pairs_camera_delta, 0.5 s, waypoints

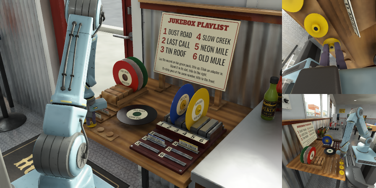R -214 116 1186, 3 90 44, 89 -23 39, 13. Base. Camera 647, -3 -90 -44

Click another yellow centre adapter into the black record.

position x=+11 y=-34 z=-13 rotation rx=-0.2 ry=+0.0 rz=+0.0 grip=-7 | base forward=+0 left=+0 turn_left=+0.0
